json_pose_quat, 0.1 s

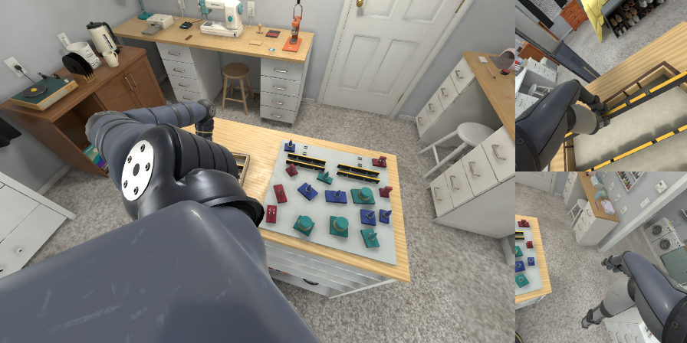R 496 -114 1336, 0 0 -100, 100 0 0, 96, tips 15 -12 123, 21 106 124, 4 106 125, -13 107 122, -28 104 102. L 122 591 933, 0 0 -100, 64 77 0, 0, tips 15 -37 125, 24 -52 126, 6 -53 126, -10 -41 59, -21 -40 54. Base. Head 62 54. Camera 85 65 1574, 28 51 -81, 88 -47 0
{"right": {"position": [0.496, -0.114, 1.336], "rotation": [0.000, -0.707, -0.707, 0.000], "gripper": 0.096, "thumb": [0.015, -0.012, 0.123], "index": [0.021, 0.106, 0.124], "middle": [0.004, 0.106, 0.125], "ring": [-0.013, 0.107, 0.122], "little": [-0.028, 0.104, 0.102]}, "left": {"position": [0.122, 0.591, 0.933], "rotation": [0.001, -0.339, -0.941, 0.002], "gripper": 0.000, "thumb": [0.015, -0.037, 0.125], "index": [0.024, -0.052, 0.126], "middle": [0.006, -0.053, 0.126], "ring": [-0.010, -0.041, 0.059], "little": [-0.021, -0.040, 0.054]}, "base": [0.000, 0.000, 0.000], "head": [1.078, 0.947]}

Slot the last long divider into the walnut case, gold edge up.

{"right": {"position": [0.496, -0.114, 1.337]}, "left": {"position": [0.123, 0.590, 0.931], "rotation": [0.005, -0.317, -0.948, 0.001], "thumb": [0.016, -0.047, 0.123], "index": [0.023, -0.047, 0.125], "middle": [0.006, -0.049, 0.124], "ring": [-0.010, -0.041, 0.060]}, "head": [1.077, 0.946]}
